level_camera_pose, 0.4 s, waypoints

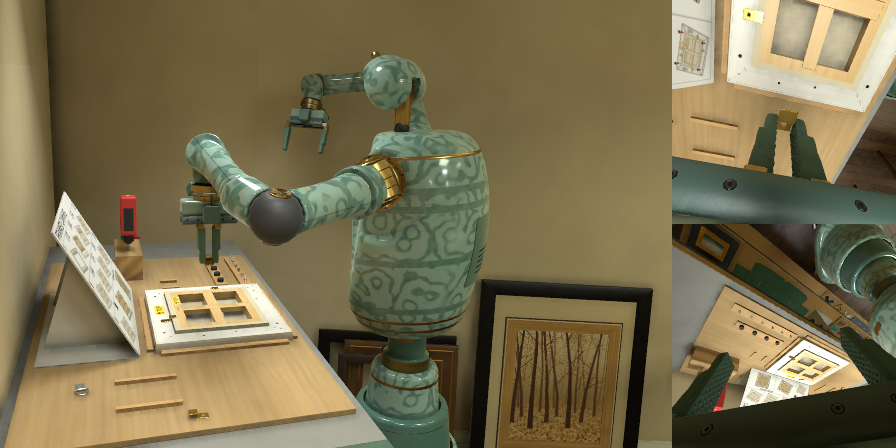R -93 205 1959, -13 92 -36, 94 0 -34, 110. L -244 366 1245, 2 100 -5, 94 0 35, 15. Base. Camera 1450, 1 22 98, 100 -5 0
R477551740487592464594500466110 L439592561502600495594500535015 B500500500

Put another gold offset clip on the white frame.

L452617563508598479594500535000
